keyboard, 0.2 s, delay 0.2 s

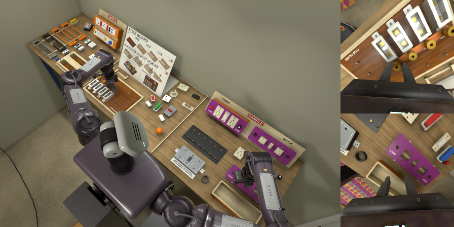R 347 1137 326, 0 100 0, 100 0 7, 37. L -365 1209 956, 0 100 1, -13 -1 99, 28. Base. Camera 1270, 0 85 53, 100 0 0

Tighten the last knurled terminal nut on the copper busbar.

L> q26 x1
